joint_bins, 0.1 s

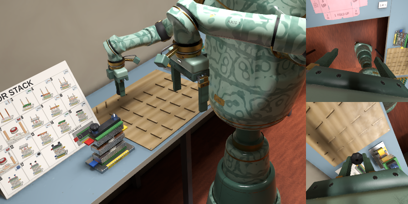R joints 12 53 -13 109 100 -125 -110, 367 -397 193, 0 0 -100, 4 100 0, 32. L joints 132 47 -110 99 158 -119 89, 427 254 527, 0 0 -100, 0 -100 0, 110. Torso joints 473. Base. Camera 880 987 1068, -36 -76 -54, -88 47 -8

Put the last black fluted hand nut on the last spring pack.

147 119 114 125 136 113 112 0 128 128 128 128 128 128 128 255 128 128 128 128
